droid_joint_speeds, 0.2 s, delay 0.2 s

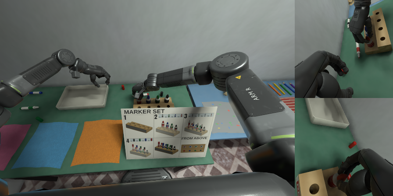R joints 87 13 -122 76 69 -24 39, 533 20 89, 0 -1 -100, 71 70 -1, 11, tips 15 34 124, 24 59 125, 6 61 124, -10 43 56, -22 42 51. L joints 74 45 -76 73 103 -59 -43, 562 224 203, 0 0 -100, -46 89 0, 34, tips 15 -22 124, 24 -71 125, 6 -71 125, -10 -40 66, -22 -40 59. Torso joints 394. Base. Head -4 52. Camera 69 -4 679, 61 -4 -79, -7 -100 0

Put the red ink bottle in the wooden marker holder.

[0.00, 0.00, 0.00, 0.00, 0.00, 0.00, 0.00, 0.85, -0.001, -0.027, 0.006, 0.002, 0.022, 0.005, 0.000, 0.015, 0.006, 0.000, 0.000, 0.000, 0.000, 0.000, 0.000, 0.00, 0.00, 0.00, 0.00, 0.00, 0.00, 0.00, 0.64, 0.000, 0.000, 0.000, 0.000, 0.000, 0.000, 0.000, 0.000, 0.000, 0.000, 0.000, 0.000, 0.000, 0.000, 0.000, 0.000, 0.000, 0.000, 0.00, 0.00, 0.00]
